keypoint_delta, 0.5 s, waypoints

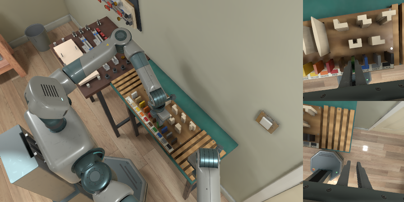R 141 1033 252, 0 100 0, 59 0 -81, 21. L -27 1155 587, 0 100 0, 60 0 -80, 9. Base. Camera 1200, -5 84 53, 100 6 0

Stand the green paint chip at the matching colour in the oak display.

R500500500 L500515500495500507506500492 B500500500
